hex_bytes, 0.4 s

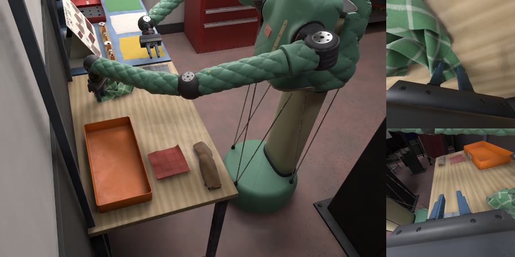R -148 1005 1491, 28 36 -89, -95 0 -31, 28. L -410 1145 1312, 2 100 7, -29 7 -95, 31. Base. Camera 2011, 4 72 70, 100 -5 0

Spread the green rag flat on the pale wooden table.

800800800800800800BE78037DF800800800800B6E800800800
